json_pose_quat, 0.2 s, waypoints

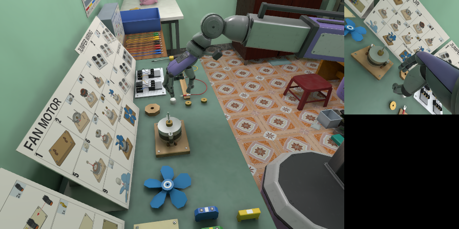R 765 -69 129, 1 0 -100, 99 16 1, 44, tips 15 17 122, 23 76 123, 6 76 123, -9 31 79, -18 32 70. Base. Camera 816 528 538, -2 -76 -65, -99 9 -7
{"arm": {"position": [0.765, -0.069, 0.129], "rotation": [0.004, 0.647, 0.762, 0.001], "gripper": 0.044, "thumb": [0.015, 0.017, 0.122], "index": [0.023, 0.076, 0.123], "middle": [0.006, 0.076, 0.123], "ring": [-0.009, 0.031, 0.079], "little": [-0.018, 0.032, 0.070]}, "base": [0.000, 0.000, 0.000]}

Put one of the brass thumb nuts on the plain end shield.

{"arm": {"position": [0.745, -0.108, 0.109], "rotation": [0.000, 0.627, 0.779, -0.002], "gripper": 0.041, "thumb": [0.015, 0.015, 0.122], "index": [0.023, 0.075, 0.123], "middle": [0.006, 0.075, 0.123], "ring": [-0.009, 0.031, 0.078], "little": [-0.018, 0.033, 0.071]}}
